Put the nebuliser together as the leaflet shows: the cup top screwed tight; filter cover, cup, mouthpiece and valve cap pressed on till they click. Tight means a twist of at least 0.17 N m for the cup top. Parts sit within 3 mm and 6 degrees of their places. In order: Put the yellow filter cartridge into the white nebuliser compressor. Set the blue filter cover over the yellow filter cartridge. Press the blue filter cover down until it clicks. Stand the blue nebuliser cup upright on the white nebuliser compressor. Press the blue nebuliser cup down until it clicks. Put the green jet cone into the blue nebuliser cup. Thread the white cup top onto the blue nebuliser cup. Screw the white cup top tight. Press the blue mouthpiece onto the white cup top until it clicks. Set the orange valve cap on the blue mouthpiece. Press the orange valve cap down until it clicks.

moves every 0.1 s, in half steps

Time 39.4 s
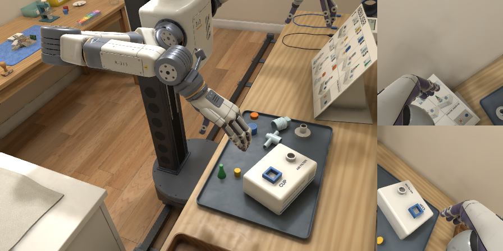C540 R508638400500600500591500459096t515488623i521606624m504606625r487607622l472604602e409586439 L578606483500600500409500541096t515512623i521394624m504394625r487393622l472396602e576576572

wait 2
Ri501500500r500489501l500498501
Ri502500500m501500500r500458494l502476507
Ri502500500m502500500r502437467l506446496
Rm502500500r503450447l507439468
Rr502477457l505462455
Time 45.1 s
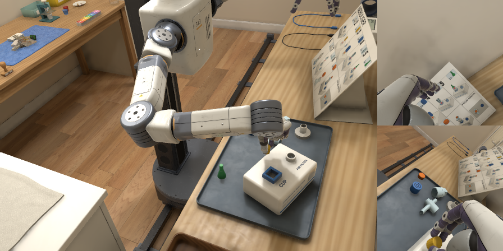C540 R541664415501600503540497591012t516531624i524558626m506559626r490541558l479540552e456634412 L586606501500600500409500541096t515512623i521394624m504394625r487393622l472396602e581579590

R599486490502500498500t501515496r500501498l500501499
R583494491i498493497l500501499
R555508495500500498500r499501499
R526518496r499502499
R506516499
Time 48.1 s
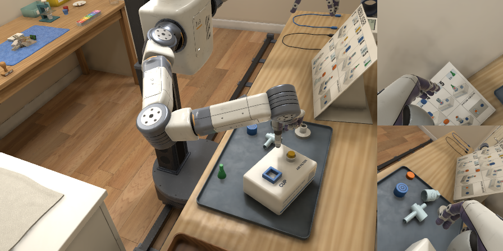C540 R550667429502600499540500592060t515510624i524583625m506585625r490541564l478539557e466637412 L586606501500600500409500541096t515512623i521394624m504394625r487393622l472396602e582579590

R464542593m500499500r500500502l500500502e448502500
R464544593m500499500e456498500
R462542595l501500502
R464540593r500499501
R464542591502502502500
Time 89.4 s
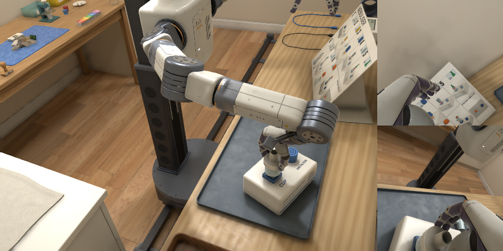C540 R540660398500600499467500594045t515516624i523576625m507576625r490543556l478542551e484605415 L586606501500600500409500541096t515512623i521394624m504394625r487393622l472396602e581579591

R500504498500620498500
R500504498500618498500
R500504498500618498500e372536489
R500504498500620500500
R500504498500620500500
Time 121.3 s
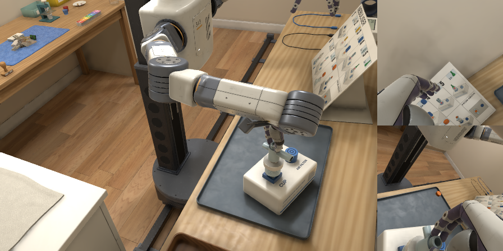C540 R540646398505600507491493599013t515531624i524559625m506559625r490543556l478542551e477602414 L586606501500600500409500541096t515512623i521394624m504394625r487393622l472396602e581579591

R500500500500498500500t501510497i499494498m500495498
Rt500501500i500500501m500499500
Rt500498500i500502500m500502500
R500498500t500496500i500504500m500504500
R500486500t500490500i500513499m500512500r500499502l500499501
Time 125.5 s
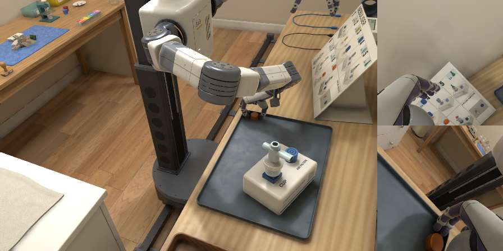C540 R541693487506598516407500536035t515521624i524570625m506571625r490540566l479539559e508614424 L586606501500600500409500541096t515512623i521394624m504394625r487393622l472396602e581579590

Rt500504500i500495500m500496500
Rt500504500i500495500m500496500
Rt500504500i500495500m500496500
Rt500504500i500494500m500496500
Rt500499500i500499499m500496500
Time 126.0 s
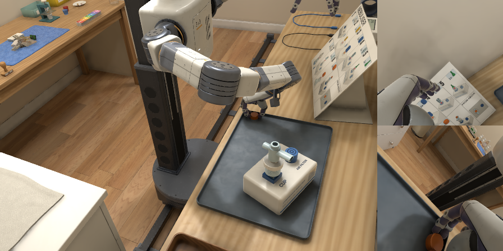C540 R541693487506598516407500536025t515525624i524565626m506566625r490540566l479539559e507614424 L586606501500600500409500541096t515512623i521394624m504394625r487393622l472396602e581579591

Ri500499499m500496500
R500500498500502500500t500504499i500496499m500500499
R501492488500508500500t501511498i499494499m500499499r500500499l500501499
R500480472500518500500t501513498i499494499m500498499r500500497l501500497e469484483
R499462446500532500500i499494499l501501497e438478469
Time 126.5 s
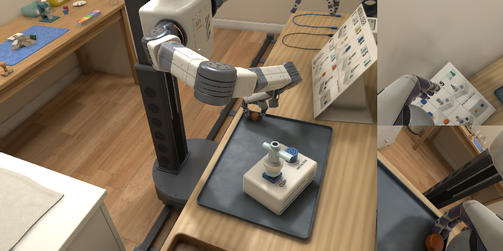C540 R541691483507598516410500543023t515526624i524564626m506565625r490540564l479539558e505613422 L586606501500600500409500541096t515512623i521394624m504394625r487393622l472396602e581579591

R496446423500544500500t501510498i499493498m500496499r500500497e413474461
R496436407500554500500i499492498r500500497l501500498e395478459
R498432402500558500500l500500498e391480465
R498432400500560500500r500500497l500500498
R498432402500558502500t501511497m500496498l500500498
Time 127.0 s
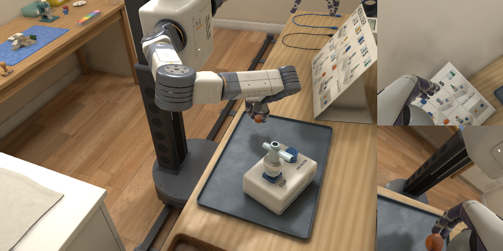C540 R541675460514598511438500579023t515526624i524564626m506564625r490540560l479540554e481608414 L586606501500600500409500541096t515512623i521394624m504394625r487393622l472396602e581579591

R498432402500558502500t501513497i498491497m500495498r500501497l500501498
R498430402500558502500t501514496l500501498e416492493
R498430402500560500500l500501498
R498432402498560500500r499501499
R498432402498558500500
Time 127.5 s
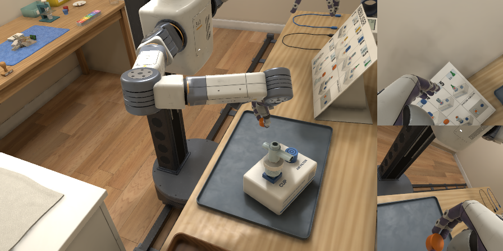C540 R540660438517598504479499598022t515526624i524563626m506564625r490541557l478541552e461608412 L586606501500600500409500541096t515512623i521394624m504394625r487393622l472396602e581579591

R500432402498558500500
R500432402500558500500r500501499l500501499
R500432402500560500500e470492503
R500430402500560500500e478486504
R498434402498558500500
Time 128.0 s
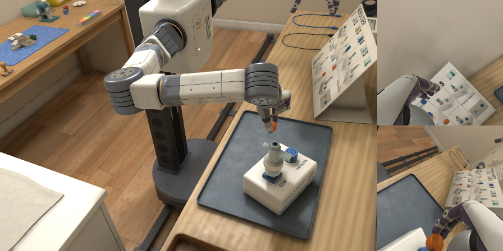C540 R540641411517599495533499594022t515526624i524563626m506564625r490542556l478542551e452607412 L586606501500600500409500541096t515512623i521394624m504394625r487393622l472396602e581579591

R500454410498552500500
R500478424500544500500
R500506452500528500500
R500520478
R500518496
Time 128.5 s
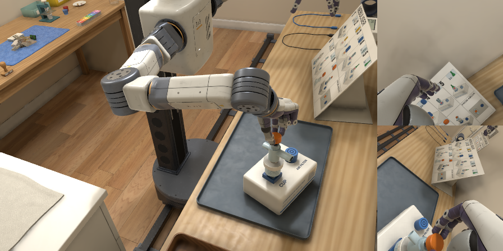C540 R540639398515599491556499583022t515526624i524563626m506564625r490542556l478542551e450607413 L586606501500600500409500541096t515512623i521394624m504394625r487393622l472396602e581579591

hold
hold
Rt503514496i499491497r500501500
hold
R500504500502500502500
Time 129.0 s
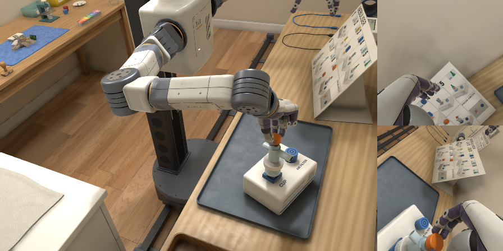C540 R540639398515598491556499583022t516526624i524563625m506564625r490543556l478542551e450608413 L586606501500600500409500541096t515512623i521394624m504394625r487393622l472396602e581579591

R502508498504500504500
R502514498506500504500
R502518498
R500520500
R500520500
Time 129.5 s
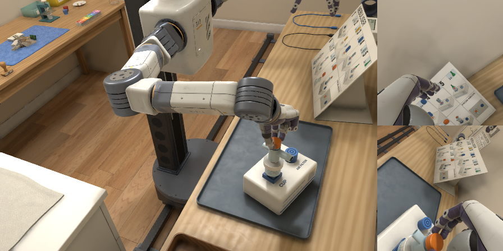C540 R540643398513599494556498583022t516526624i525563625m506564625r490543556l478542551e451608412 L586606501500600500409500541096t515512623i521394624m504394625r487393622l472396602e581579591

R500516500
hold
hold
R500504500500498502500t501510498i498493498m500497499
R500502500t500504500i499498500m500499500
R500494498503500506500t500499500i500501500m500501500
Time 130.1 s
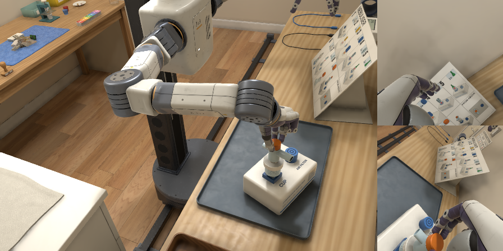C540 R540644398512599494556498583023t516525624i524563625m506564625r490543556l478542551e452608412 L586606501500600500409500541096t515512623i521394624m504394625r487393622l472396602e581579591

R502486498505502512500t500497500i501503500m500503500
R502478496508500519500t500497500i501504500m500504500e540472501
R502474496508500519500e540470503
R500480496505500512500t500501500i500505500m500503500r500499502l500499501
Rt500501500i499503500m500503500r500500504l501498505
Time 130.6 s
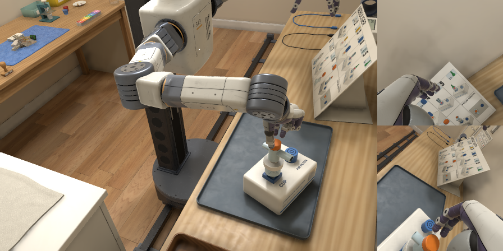C540 R540640398500600499556500583031t515522624i525569626m506568625r490543556l478542551e459604413 L586606501500600500409500541096t515512623i521394624m504394625r487393622l472396602e581579591

Rr500499504l500499504
Rr500498506l501498504
Rr500498505l500499505
Rt500511500i500488500m500489500r500499505
Rl500500503
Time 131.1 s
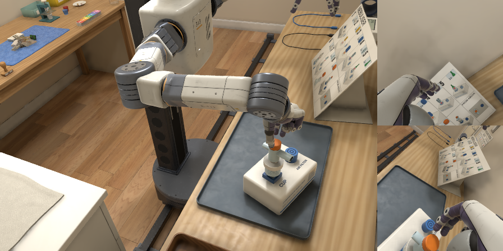C540 R540640397500600499556501583028t515525624i524568626m506569625r490540565l478539558e459603413 L586606501500600500409500541096t515512623i521394624m504394625r487393622l472396602e581579591

Rt500507500i500493499m500493500
Rt500504500i499497499m500496500
Rt500507498i499495499m500497499r500500499l501500499
Rt499502500i500499500m500498500r500499500l501500500
Rt501510497i499495499m500495498r500500499l500500499
